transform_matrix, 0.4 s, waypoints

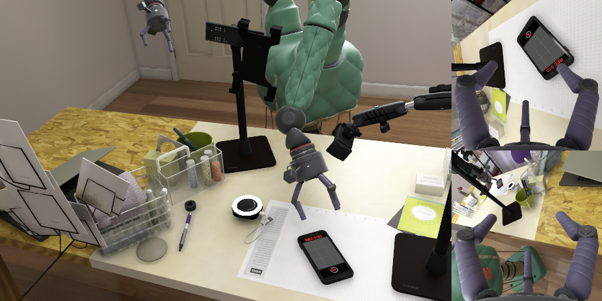R 545 -104 297, 19 86 -48, 98 -21 3, 102. L 421 726 85, 0 69 -73, 86 -37 -34, 102. Camera 913 1380 819, -30 -78 -55, -91 41 -9
right matrix: 0.075 0.978 0.195 0.545 0.470 -0.207 0.858 -0.104 0.879 0.027 -0.475 0.297; gripper: 0.102
left matrix: 0.503 0.864 0.003 0.421 0.628 -0.368 0.685 0.726 0.593 -0.342 -0.728 0.085; gripper: 0.102

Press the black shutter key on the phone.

right matrix: 0.074 0.978 0.196 0.544 0.470 -0.208 0.858 -0.104 0.880 0.028 -0.475 0.297
left matrix: 0.503 0.864 -0.002 0.365 0.632 -0.366 0.683 0.693 0.590 -0.344 -0.730 0.122
